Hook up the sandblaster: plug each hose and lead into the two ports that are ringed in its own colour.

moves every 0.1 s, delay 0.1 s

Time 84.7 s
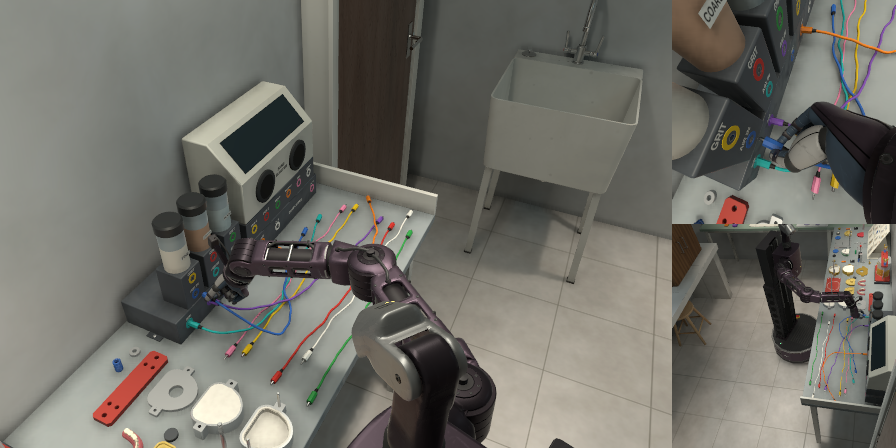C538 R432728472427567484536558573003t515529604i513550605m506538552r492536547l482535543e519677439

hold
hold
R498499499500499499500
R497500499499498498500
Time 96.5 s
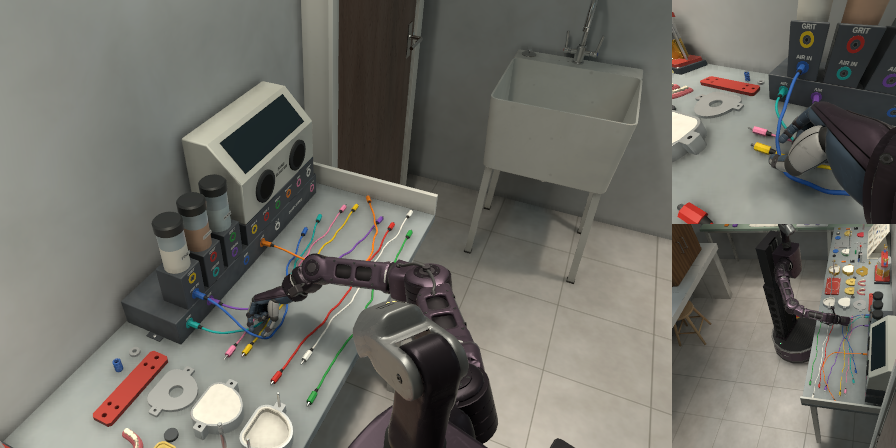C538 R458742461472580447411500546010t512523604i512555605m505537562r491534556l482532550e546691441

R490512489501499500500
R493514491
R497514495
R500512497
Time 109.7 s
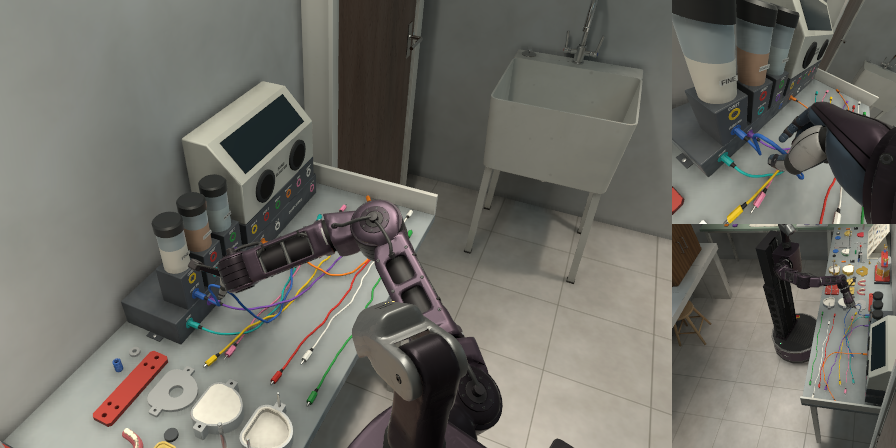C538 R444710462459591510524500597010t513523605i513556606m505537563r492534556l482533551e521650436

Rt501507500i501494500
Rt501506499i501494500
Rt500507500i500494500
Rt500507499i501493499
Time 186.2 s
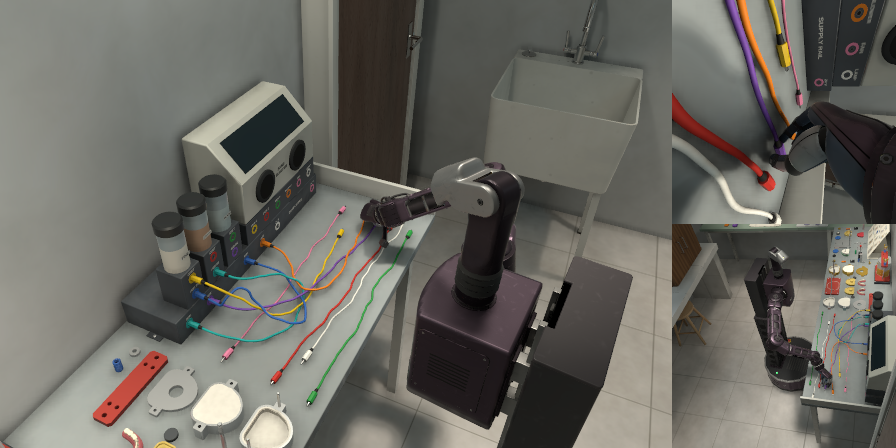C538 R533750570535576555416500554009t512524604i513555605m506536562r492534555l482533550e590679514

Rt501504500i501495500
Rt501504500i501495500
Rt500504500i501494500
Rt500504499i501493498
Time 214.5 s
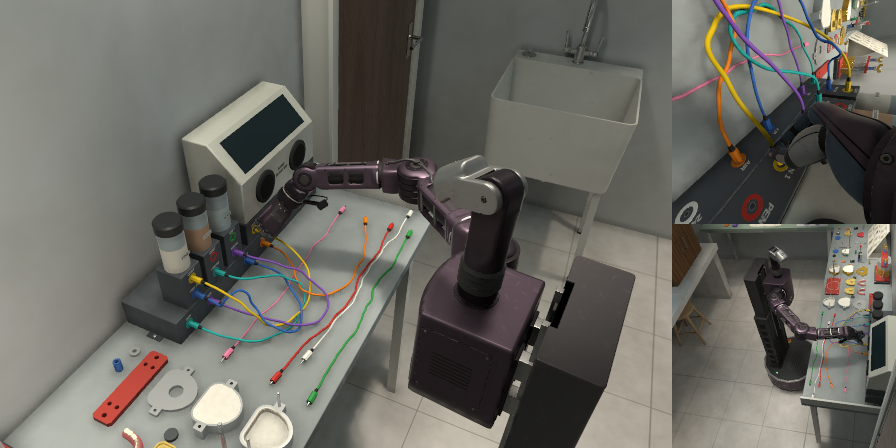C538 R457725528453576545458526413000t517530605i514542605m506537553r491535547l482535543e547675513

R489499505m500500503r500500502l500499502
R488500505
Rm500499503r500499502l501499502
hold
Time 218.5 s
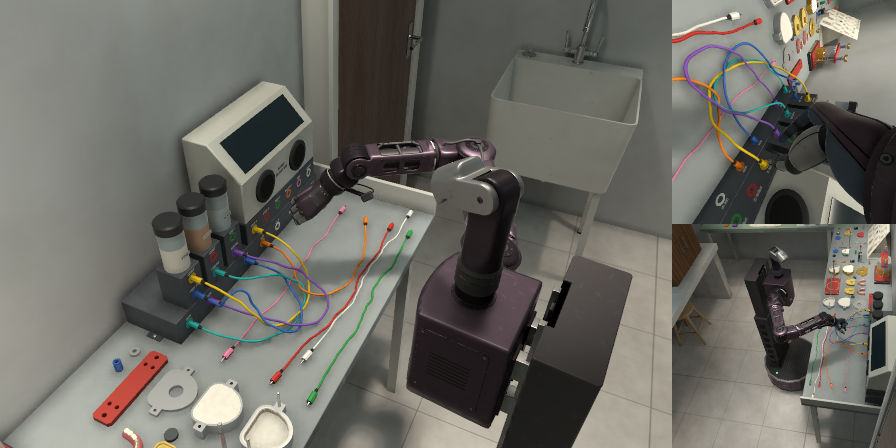C538 R482702514460577549437516424010t512523605i513555606m506536562r492534556l482533549e578664516

B504466488
B505458485
B505455483
B505458484
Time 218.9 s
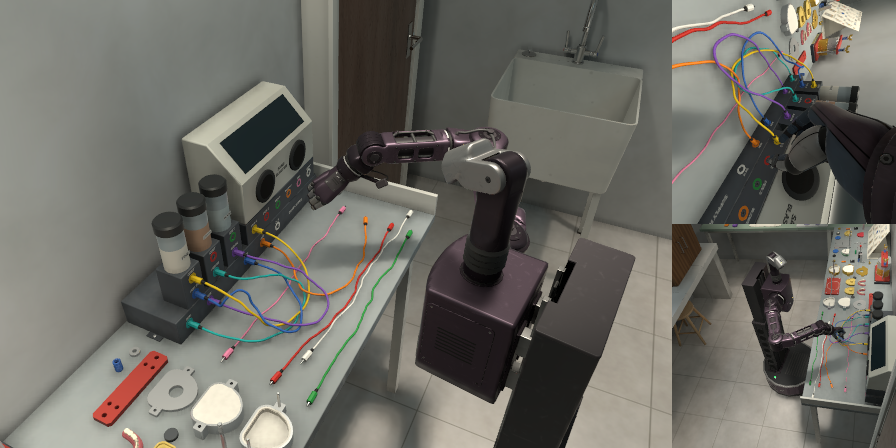C538 R494702531462577551434516426010t512523605i513555606m506536562r492534556l482533549e588664528

B504466488
B502479492
hold
hold
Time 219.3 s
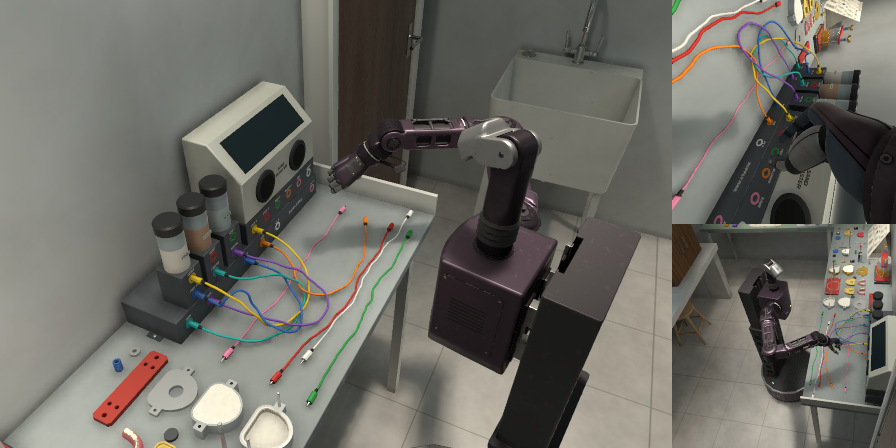C538 R504702546463577552432515428010t512523605i513555606m506536562r492534556l482533549e599664541

hold
hold
hold
hold
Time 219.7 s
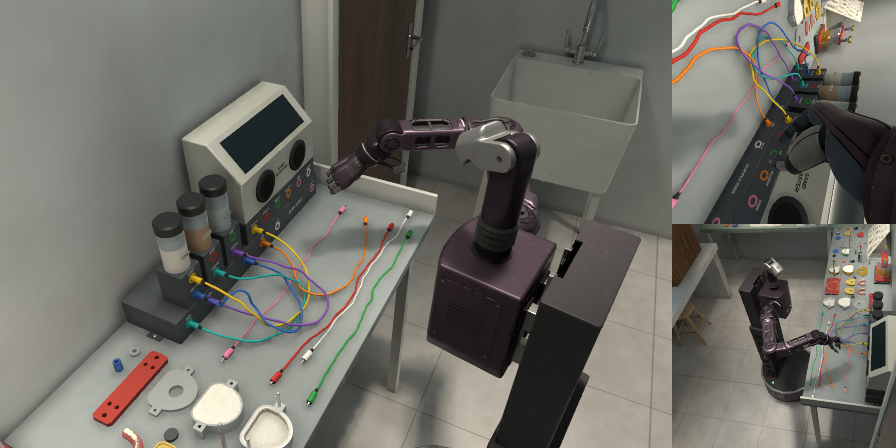C538 R503702544463577552432516428010t512523605i513555606m506536562r492534556l482533549e599664540

hold
hold
R500500499
R502503501500502499500
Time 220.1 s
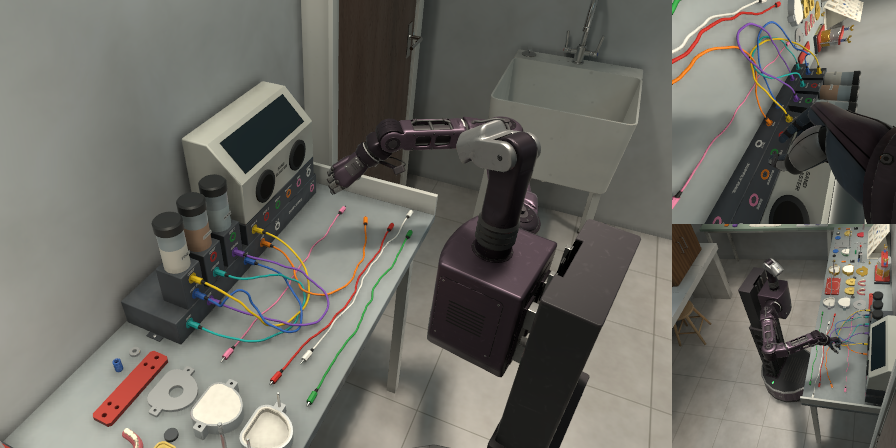C538 R504702545463577552432516428010t512523605i513555606m506536562r492534556l482533549e600664540

R506511503499506497500
R511520506498511495500
R516528510498516493500e505510500
R522534513499521492500e506515500
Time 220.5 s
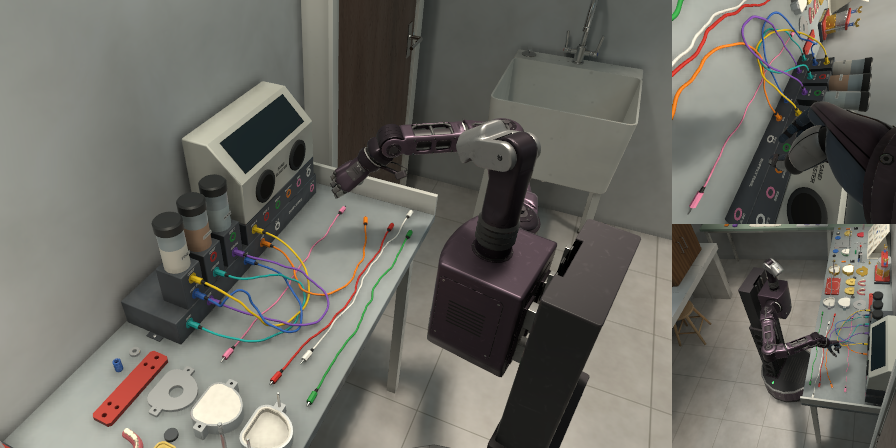C538 R507708547474580554425518437010t512523605i513555606m506536562r492534556l482533549e600665540

R526537515500525492500e508516500
R529538516501528494500
R531537516502531497500
R532534516504532500500
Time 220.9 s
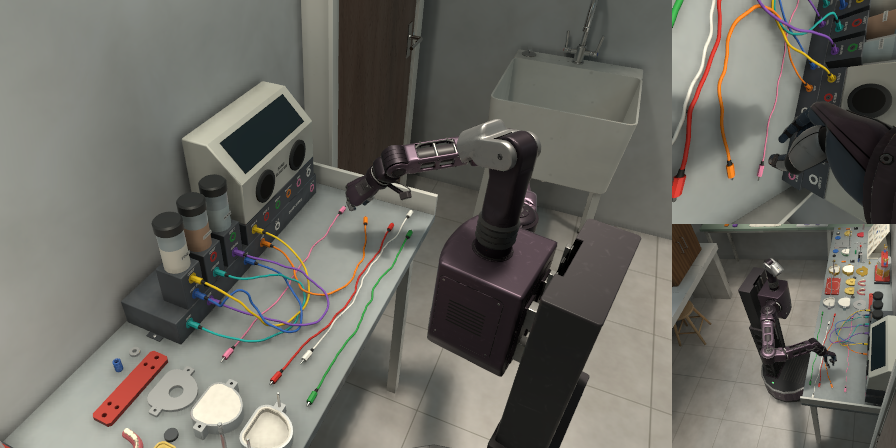C538 R520724555504581558409527469010t512523605i513555606m506536562r492534556l482533549e603671540

R531529515505532504500
R529523513507530507500
R525517510507526509500
R521513509507522511500
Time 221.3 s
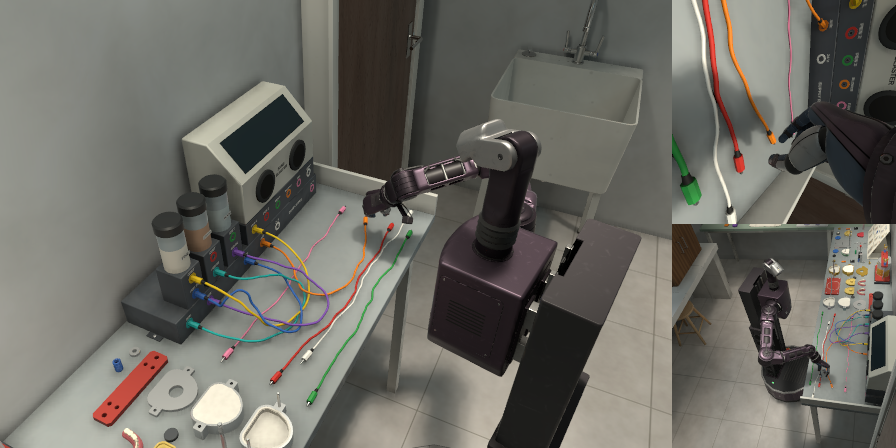C538 R534736561525578558403521515010t512523605i513555606m506536562r492534556l482533549e608676539

R516508507507518511500
R512505504506514510500
R507503502504509508500
R504501501503505505500
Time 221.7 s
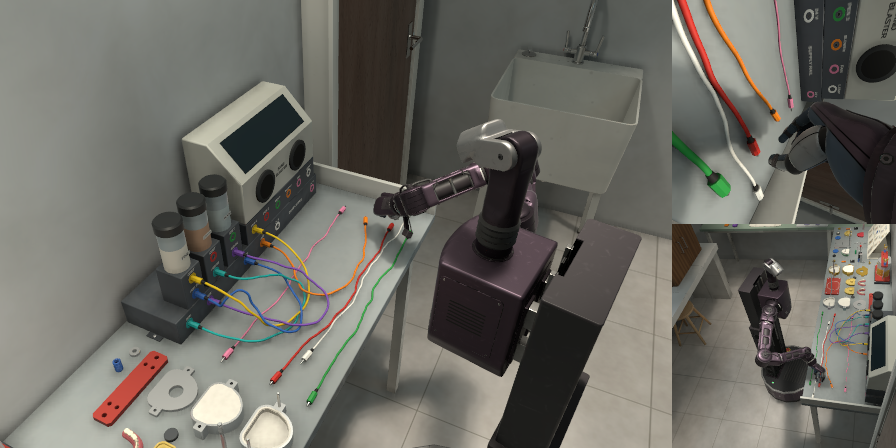C538 R541740564527577558408503539010t512523605i513555606m506536562r492534556l482533549e612679537

hold
hold
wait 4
R499500498
R499500498500499499500
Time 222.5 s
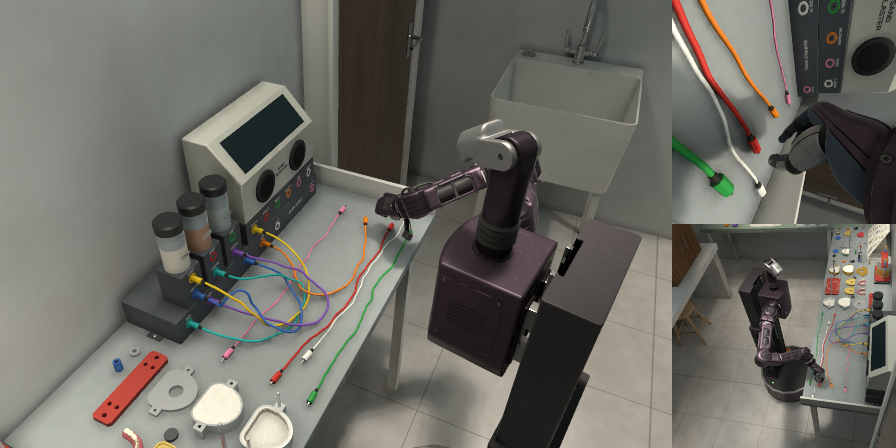C538 R541740564527577559409500542010t512523605i513555606m506536562r492534556l482533549e613679537

R500500499
R500500500500500500500
hold
hold
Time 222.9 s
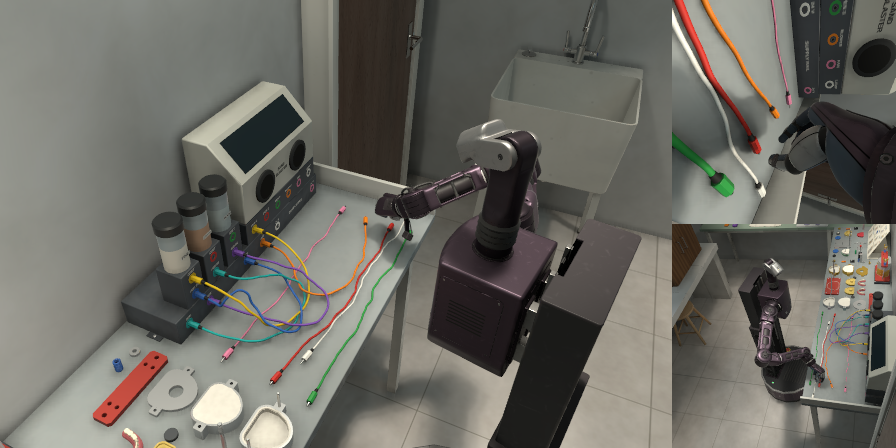C538 R541740564527576559409501541010t512523605i513555606m506536562r492534556l482533549e613679537

R499504498
R499509498
R500515499
R500517499
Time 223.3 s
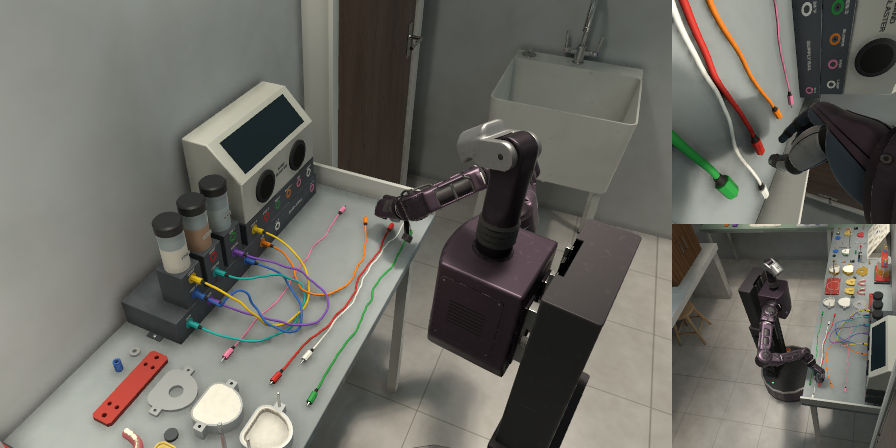C538 R541742564527576559409500541010t512523605i513555606m506536562r492534556l482533549e612680537

R500516498
R499513499501501500500
R499509499
R500505499
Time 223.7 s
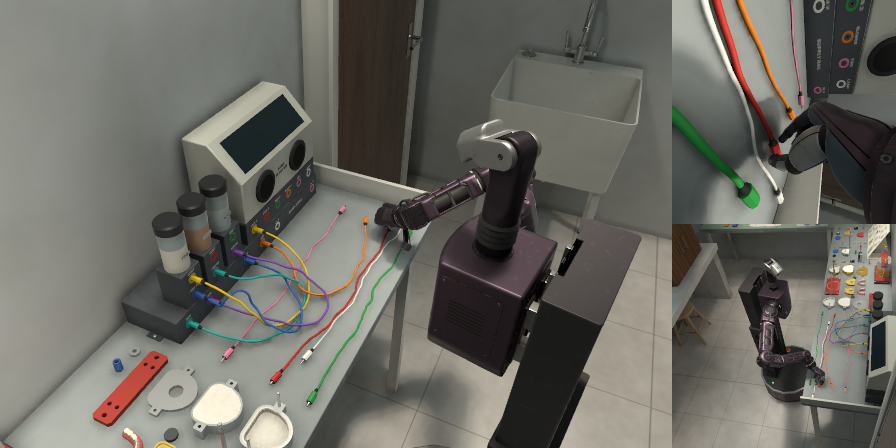C538 R541749564527576559409500542010t512523605i513555606m506536562r492534556l482533549e610683538

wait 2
Rt501500500i500499500
hold
Rt501507500i501494500
hold
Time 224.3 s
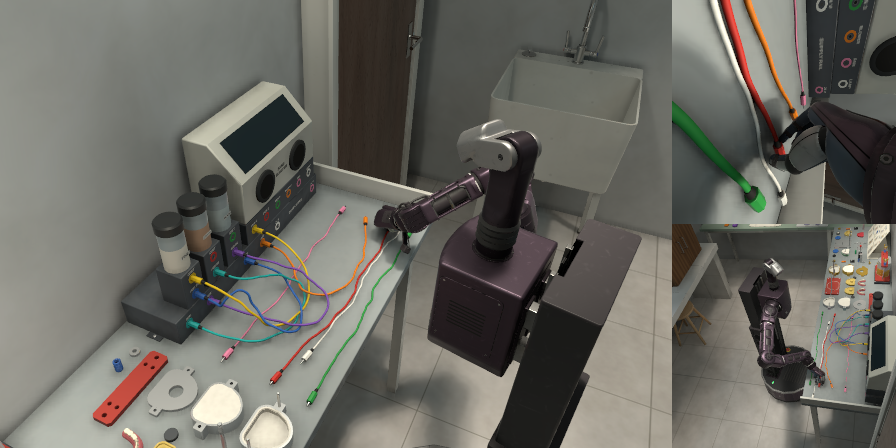C538 R541750564527576559409500542010t512523605i512556606m506536562r492534556l482533549e609683538

Ri501493500
Rt500506499i501492499
Rt501502499i501495499
Rt502513496i503485495m500500499r500500499
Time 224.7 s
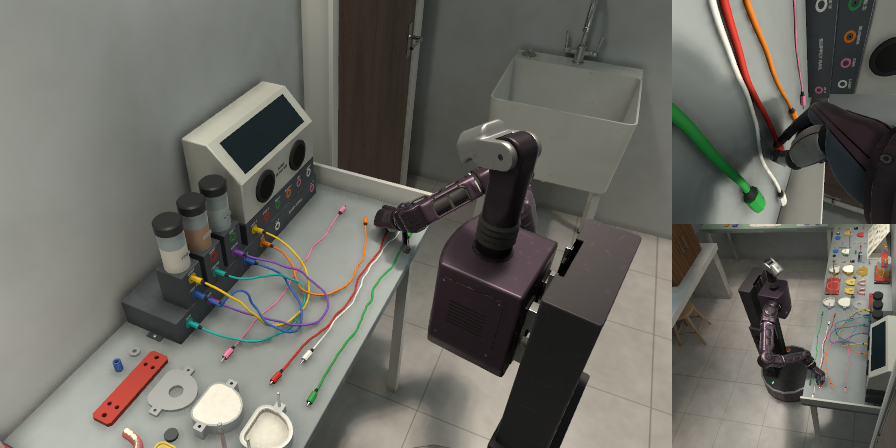C538 R541750564527576559409500542003t512529605i513553607m506536562r492534556l482533549e609683538

Rt503523490i505475489m500500497r500500497l501500498
Rt504530485i507469483
R500502499i506470484m500500497
Rm500500497r500500498l500500498
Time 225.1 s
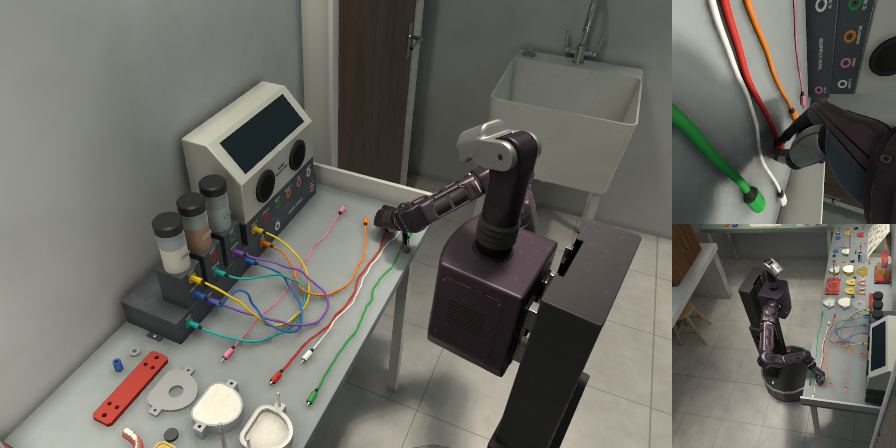C538 R541750564527576559409500542000t513531604i513551606m506536560r492534553l482533548e609683538

Ri506470484r500500498
Rm500500497r500500498l500500498
hold
Rm500500497r500500498l500501498
R500498497
R498493494
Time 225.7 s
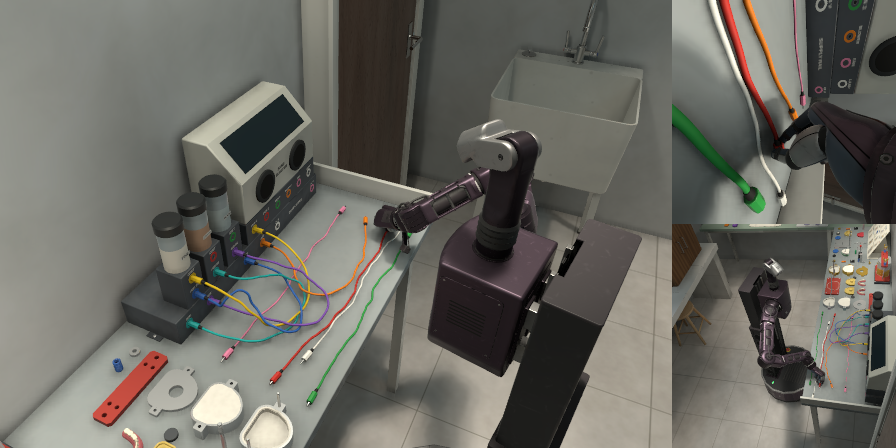C538 R541750564527576559409500542000t513531604i513551606m506537555r492533550l482534545e609683538

R495484491500499499500t503525488i505473486m500501498r500501498l500501498
R493476487500497499500t501517494i503480492
R488468486499494499500t501513495i502484494
R485463486499489499500r500501499
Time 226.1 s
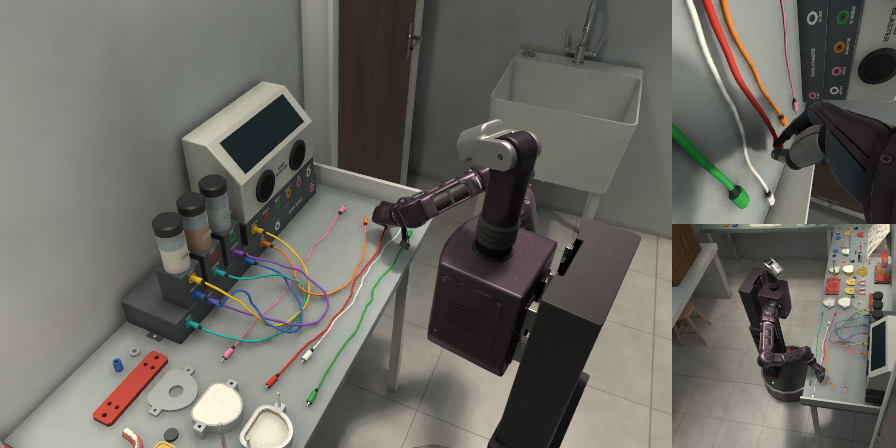C538 R539742560526576560408501539001t512531604i515551606m506537553r492534548l482535543e609682538

R482462488499485498500t503514495
R481464490499483497500
R479469490499481497500
R478473490499481497500r499501500
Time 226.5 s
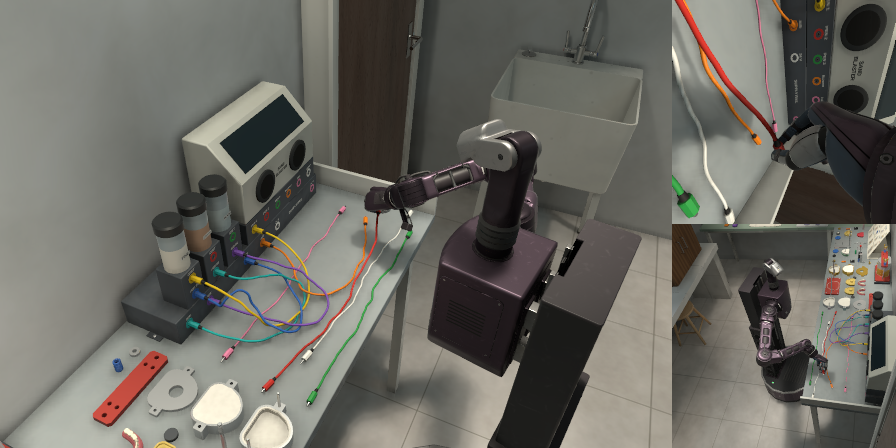C538 R531727555515576563402505517002t512530605i513551606m506538552r492535547l482535542e611677538

R476479488499481497500t503518494i503482493
R475484486500481497500t503516494i503483494
R473489484500481497500t503519493i503481492
R471493483500482497500t503522491i504478490
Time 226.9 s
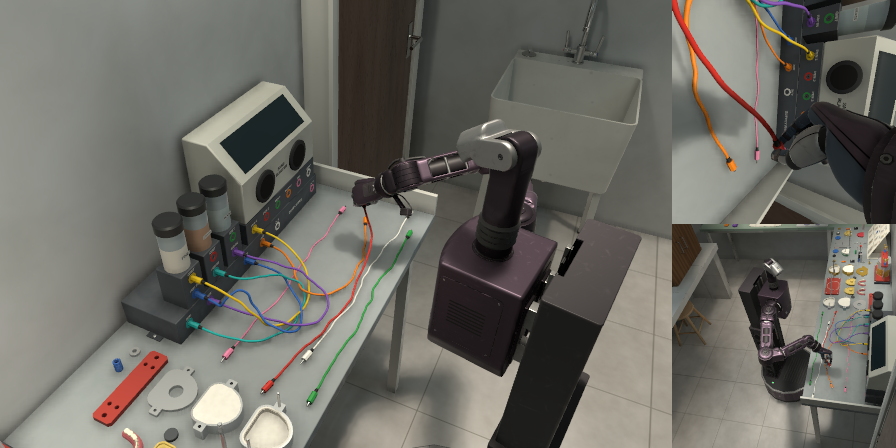C538 R520718550500576565401509489002t512530605i513551606m506538552r491536547l482535542e608675539

R469497481500481497500t504524489i505475488
R469499480501481497500t505527487i506473486
R468500481501481497500t505530485i505471484
R468500483501481497500
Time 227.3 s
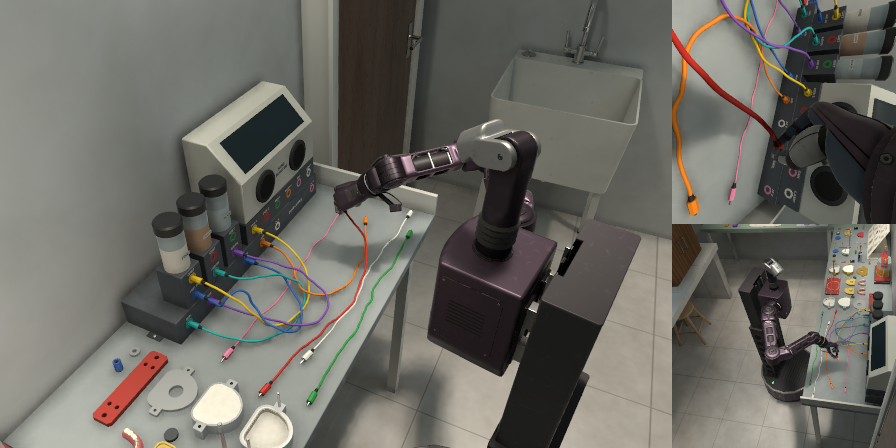C538 R506717542486576563409514462001t512530604i513550606m506538552r491536547l482535542e598674541

R467500485501481497500
R466501487501482497500
R465502491501482498500
R465503494502481498500e469494498
